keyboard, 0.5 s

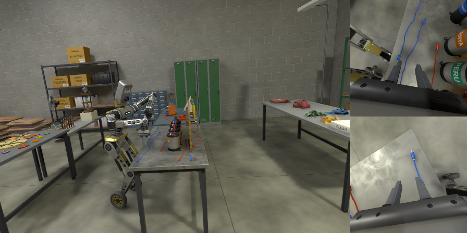R -337 619 1789, -7 95 -32, -94 4 33, 36. L -325 558 2272, 0 86 50, 100 0 0, 36. Base. Camera 1500, -2 21 98, 100 7 0

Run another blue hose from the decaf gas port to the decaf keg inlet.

R> a45 f37 s61 k9 q2 j5 L> a38 f81 s49 q13
